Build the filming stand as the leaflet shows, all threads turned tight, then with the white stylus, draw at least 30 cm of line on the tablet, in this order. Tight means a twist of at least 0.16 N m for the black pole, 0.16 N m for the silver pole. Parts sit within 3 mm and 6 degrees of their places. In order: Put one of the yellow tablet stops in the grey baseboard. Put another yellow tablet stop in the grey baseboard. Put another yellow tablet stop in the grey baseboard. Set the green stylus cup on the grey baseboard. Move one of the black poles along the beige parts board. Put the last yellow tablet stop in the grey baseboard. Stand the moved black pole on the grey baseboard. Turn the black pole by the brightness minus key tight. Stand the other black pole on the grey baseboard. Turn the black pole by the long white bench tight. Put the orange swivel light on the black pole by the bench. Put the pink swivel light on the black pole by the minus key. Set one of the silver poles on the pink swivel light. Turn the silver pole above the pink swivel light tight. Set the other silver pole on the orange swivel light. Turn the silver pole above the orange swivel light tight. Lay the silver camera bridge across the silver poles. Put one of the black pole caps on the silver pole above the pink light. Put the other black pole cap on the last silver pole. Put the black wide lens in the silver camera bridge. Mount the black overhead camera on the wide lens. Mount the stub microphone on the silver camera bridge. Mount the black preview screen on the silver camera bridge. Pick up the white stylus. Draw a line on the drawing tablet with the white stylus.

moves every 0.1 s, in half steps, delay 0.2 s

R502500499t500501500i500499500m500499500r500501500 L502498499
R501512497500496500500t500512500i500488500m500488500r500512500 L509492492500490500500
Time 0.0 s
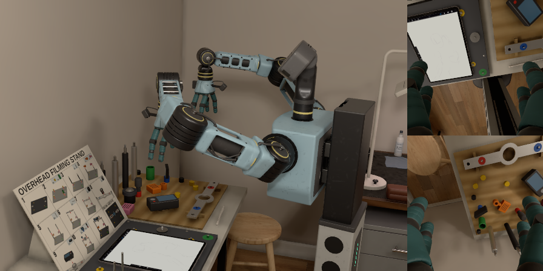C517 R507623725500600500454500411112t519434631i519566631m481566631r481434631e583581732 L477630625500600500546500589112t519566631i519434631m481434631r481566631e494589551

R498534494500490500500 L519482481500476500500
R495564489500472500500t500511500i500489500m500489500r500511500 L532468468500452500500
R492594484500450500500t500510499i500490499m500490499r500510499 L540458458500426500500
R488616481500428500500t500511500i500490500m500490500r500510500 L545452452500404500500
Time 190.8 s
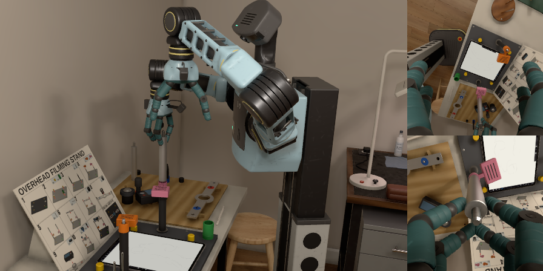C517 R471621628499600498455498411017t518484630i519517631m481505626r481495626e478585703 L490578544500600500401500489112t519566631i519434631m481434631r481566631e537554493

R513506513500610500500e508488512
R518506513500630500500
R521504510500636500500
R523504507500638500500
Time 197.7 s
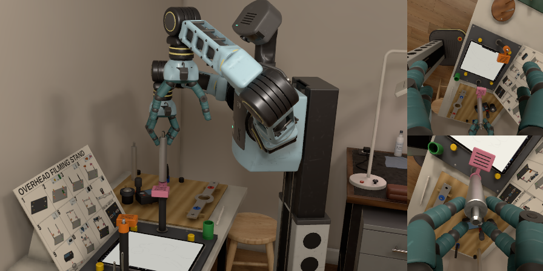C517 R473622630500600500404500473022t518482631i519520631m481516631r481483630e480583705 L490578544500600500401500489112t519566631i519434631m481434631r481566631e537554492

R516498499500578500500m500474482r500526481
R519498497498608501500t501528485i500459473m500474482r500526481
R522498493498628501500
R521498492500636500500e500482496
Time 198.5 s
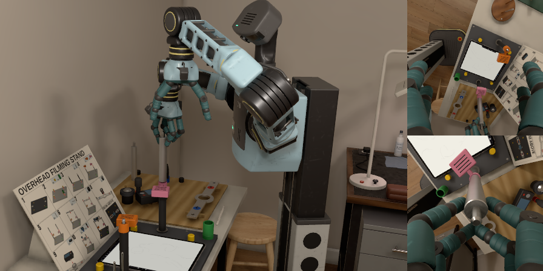C517 R478622629500600500435499576018t519484630i519518630m481504625r481495626e480580704 L490578544500600500401500489112t519566631i519434631m481434631r481566631e537554493

R503498479498638501500
R500498478497638499500e495478482
R497498481498636501500e496476483
R492498484498636501500e499476487
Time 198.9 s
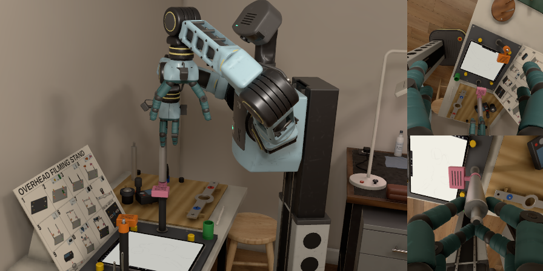C517 R479623625499600500512500599018t519484630i519518630m481504626r481495626e478577701 L490578544500600500401500489112t519566631i519434631m481434631r481566631e537554493

R489498486498636501500e500478488
R485498488498636501500
R483498492498636501500
R482498497500636500500
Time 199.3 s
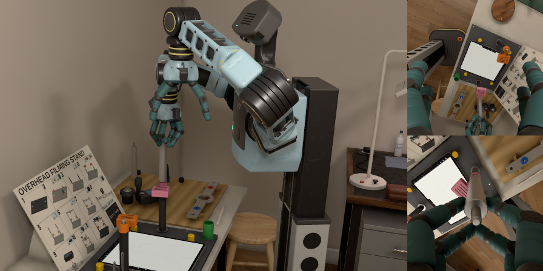C517 R477623622500600500581500559018t519484630i519518630m481504626r481495626e478572698 L490578544500600500401500489112t519566631i519434631m481434631r481566631e537554492

R481498500500638500500
R482498505498638501500
R485498510498636501500e512480507
R487498513498636501500
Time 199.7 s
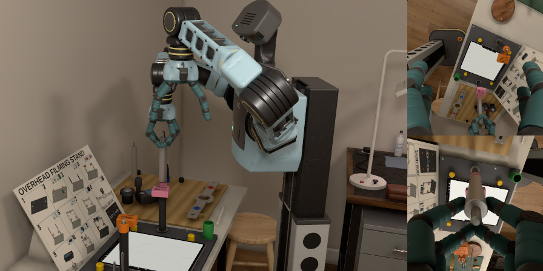C517 R473623621500600500598500480018t519484630i519518630m481504626r481495626e478570697 L490578544500600500401500489112t519566631i519434631m481434631r481566631e537554492

R489498516500636500500
R492498517500630500500
R499498513500592500500
R502498506i501459472
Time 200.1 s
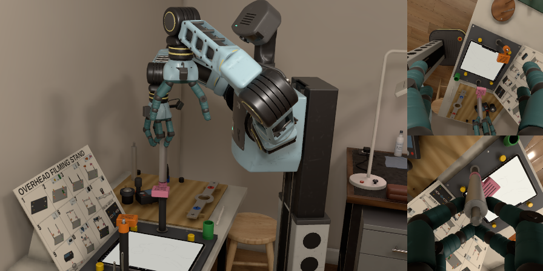C517 R470623623500600500552500415018t519484630i519518630m481504626r481495626e480567699 L490578544500600500401500489112t519566631i519434631m481434631r481566631e537555493

hold
hold
hold
R505498497500494500500t500521490i501467481m500480487r500521487
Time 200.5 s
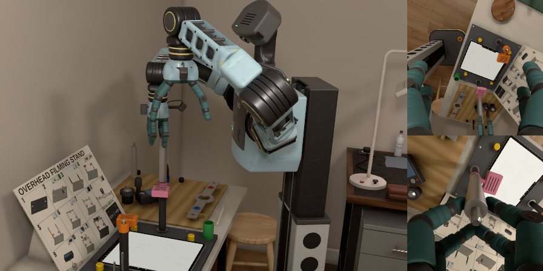C517 R470623625500600499524500403018t519484630i519518630m481504626r481495626e481566700 L490578544500600500401500489112t519566631i519434631m481434631r481566631e537554493

R505498497500484500500t500508497i500488495m500493496r500507496
R506498494500468500500t500499500i500501500m500501500r500499500
R506498491503450501500t500497500i500503500m500503500r500497500
R511498488503420501500t500496500i500505500m500505500r500496500
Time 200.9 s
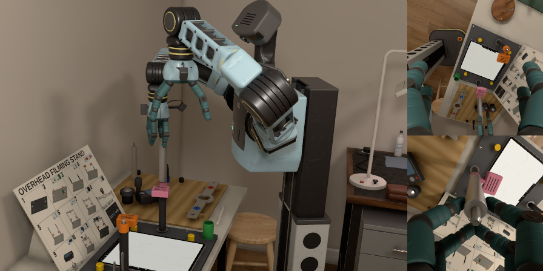C517 R470623624500600499529500404019t519483630i519518630m481505626r481494626e481566700 L490578544500600500401500489112t519566631i519434631m481434631r481566631e537554493

R515498486500392500500t500492500i500509500m500514503r500487502e489508483
R517500486500372500500t500491500i500506500m500516504r500485503e491510489
R520500490500366500500t500494501m500514504r500486504
R523500495500364500500t500499501m500509503r500491503
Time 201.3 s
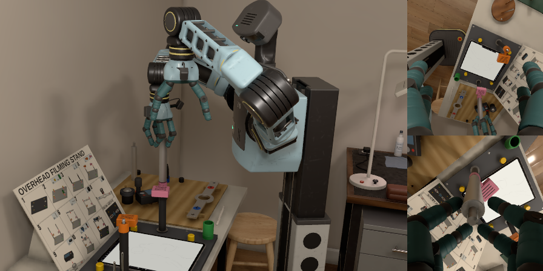C517 R471622622500600500572500431032t519476630i519525631m481513627r481486627e480567698 L490578544500600500401500489112t519566631i519434631m481434631r481566631e537554493

R523500499500364500500m500505502r500495502
R524498504500366500500m500503501r500497501
R523498507500366500500m500502500
R521500510500364500500e498518508
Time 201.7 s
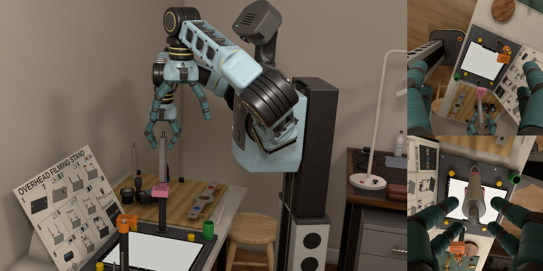C517 R474622621500600500600500495037t519473631i519526631m481524631r481476631e478570697 L490578544500600500401500489112t519566631i519434631m481434631r481566631e537555493

R519500514500364500500m500501500r500499500e502512511
R516500518500364500500
R511500521501366502500
R508500523501364502500
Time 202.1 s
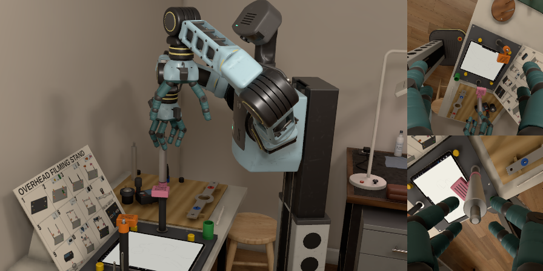C517 R478622622500600500564500577037t519473631i519526631m481526631r481474631e478573699 L490578544500600500401500489112t519566631i519434631m481434631r481566631e537554493

R503500524500364500500
R500500522502364499500
R495500522502364499500
R491498520500366500500e507514515
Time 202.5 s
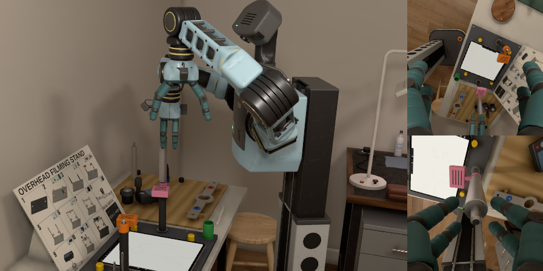C517 R479622626499600500498500600037t519473631i519526631m481526631r481474631e479577702 L490578544500600500401500489112t519566631i519434631m481434631r481566631e537554493

R487498518500366500500
R485498514501364502500
R483500511501364502500
R482500505500364500500
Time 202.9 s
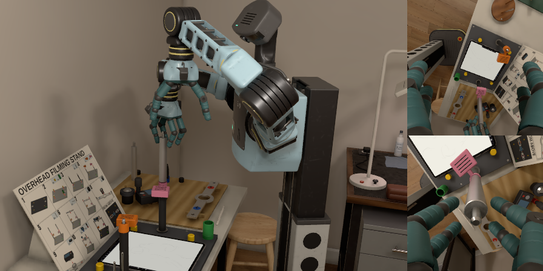C517 R477622629500600500419500559037t519473631i519526631m481526631r481474631e480580705 L490578544500600500401500489112t519566631i519434631m481434631r481566631e537554492

R481500500500372500500
R488500500500410500500e498506497
R496500500500454500500
hold
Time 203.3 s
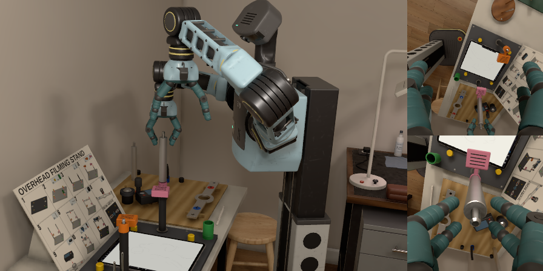C517 R474622630500600500401500484037t519473631i519526631m481526631r481474631e480583705 L490578544500600500401500489112t519566631i519434631m481434631r481566631e537554492

hold
R501498502501500502500
hold
hold
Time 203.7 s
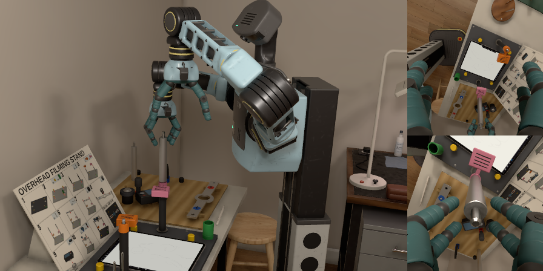C517 R473622630500600500404500472037t519473631i519526631m481526631r481474631e480583705 L490578544500600500401500489112t519566631i519434631m481434631r481566631e537554492

R503500501500500500500t500506500i500495500m500494500r500506500
R503500501499500498500t500512500i500489500m500488500r500512500
R503500501499504498500t500512500m500488500r500512500
R504500502500510500500t500506500i500490501m500495500r500505500
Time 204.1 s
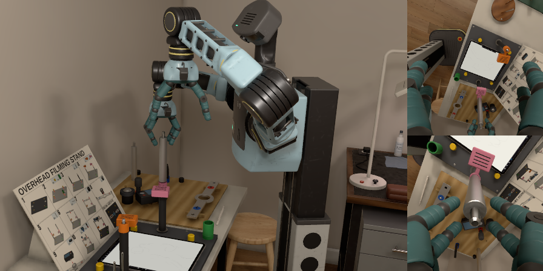C517 R473622630499600500404500472032t519476631i519525631m481524631r481476631e479583705 L490578544500600500401500489112t519566631i519434631m481434631r481566631e537554492

R507500503500526500500t500500499i500501500m500496500r500505500
R509500504500546500500t500512495i500484494m500485494r500515494
R513500501500578500500t500524488i500468482m500470483r500530483
R519500500500608500500t500527486i500462477m500467478r500532478
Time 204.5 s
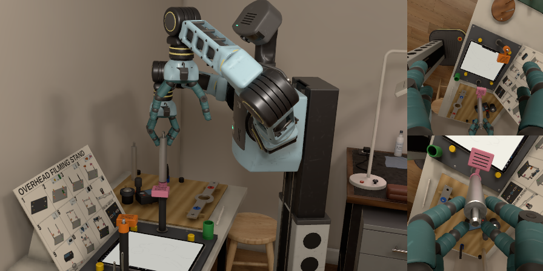C517 R474622630500600500402500481022t519482631i519520632m481515631r481485631e480583705 L490578544500600500401500489112t519566631i519434631m481434631r481566631e537554492

R521498496500628500500t500520491i500470484m500482489r500518489e501484497
R522498493500634500500i500471485m500484490r500516490e501480497
R519498488500636500500t500522490i500467481m500480487r500520487e497480492
R516498485500636500500t500524488i500463478m500476484r500523484e495480489
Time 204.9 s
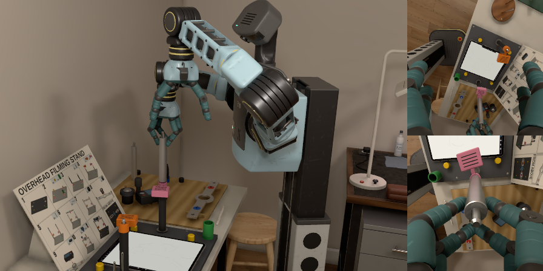C517 R476623630500600500410500543018t519484630i519518631m481505627r481495627e480582705 L490578544500600500401500489112t519566631i519434631m481434631r481566631e537554493

R513498482498638501500t500527486i500460474m500473481r500526481e495480484
R510498482498638501500t500528485i500459472m500472479r500528479e495480484
R506498480500638500500e494480483
R502498480500636500500e493480478
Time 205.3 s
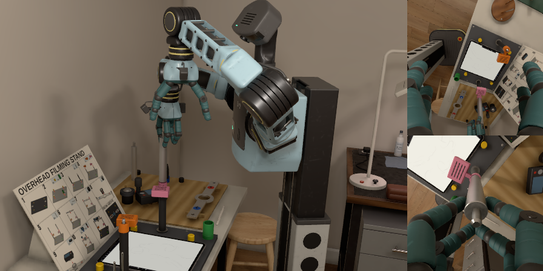C517 R479623627500600500471500596017t519484630i519518631m481505627r481495627e479578703 L490578544500600500401500489112t519566631i519434631m481434631r481566631e537554493

R497498481500636500500e494480480
R494498483498636501500e498480485
R490498485498636501500
R487498487500636500500
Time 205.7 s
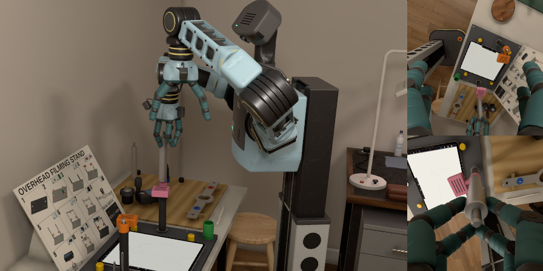C517 R478623624500600500541500591017t519485630i519518631m481505627r481495627e478575700 L490578544500600500401500489112t519566631i519434631m481434631r481566631e537554493

R485498491500638500500
R482498495500638500500
R483498499500638500500
R483498504500636500500e507480500
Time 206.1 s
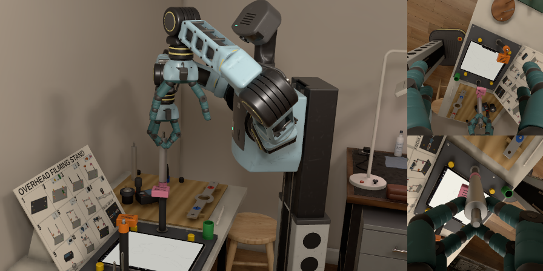C517 R475623621500600500598500521017t519484630i519518631m481505627r481495627e478572698 L490578544500600500401500489112t519566631i519434631m481434631r481566631e537554493

R484498508500636500500e510478505
R486498511500636500500
R488498515501638502500
R491498515500630500500
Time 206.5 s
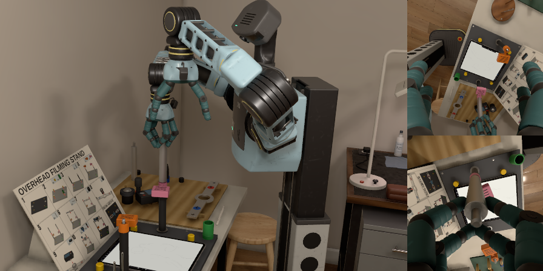C517 R472623622500600500582500443017t519484630i519518631m481505627r481495627e479568698 L490578544500600500401500489112t519566631i519434631m481434631r481566631e537554492

R495498510500592500500
R499498506
hold
hold
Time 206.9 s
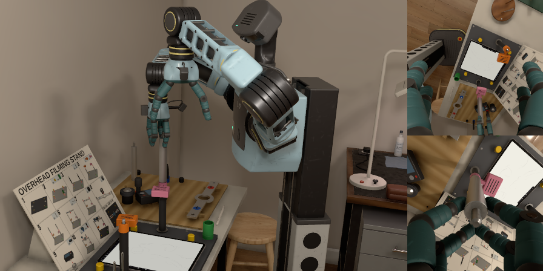C517 R470623625500600500527500404017t519484630i519518631m481505627r481495627e481566700 L490578544500600500401500489112t519566631i519434631m481434631r481566631e537554493

hold
R502498496500494500500t499521490i500467481m500478485r500522485
R502498496500484500500t500508498i500488496m500492496r500508496
R503498493500468500500t500499500i500501500m500501500r500499500
